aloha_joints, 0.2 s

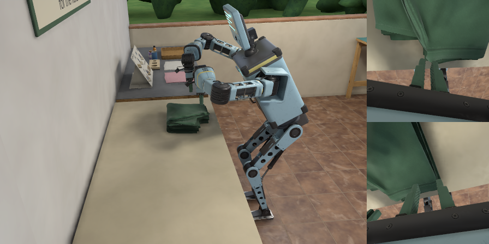R joints 142 31 -109 103 115 -75 72, 482 -107 969, -6 12 -99, -12 -99 -11, 33. L joints 124 32 -87 113 99 -89 71, 431 82 956, -3 -9 -100, -20 -98 9, 12. Torso joints 380. Base. Camera 619 1917 1764, -3 -89 -46, -100 5 -3
[2.169, 0.550, -1.514, 1.980, 1.729, -1.551, 1.235, 0.11, 2.486, 0.541, -1.905, 1.791, 2.000, -1.306, 1.257, 0.30, 0.380, 0.000, 0.000, 0.000]

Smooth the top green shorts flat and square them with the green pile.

[2.165, 0.539, -1.516, 1.977, 1.716, -1.561, 1.146, 0.15, 2.466, 0.537, -1.888, 1.792, 1.984, -1.324, 1.104, 0.30, 0.380, 0.000, 0.000, 0.000]
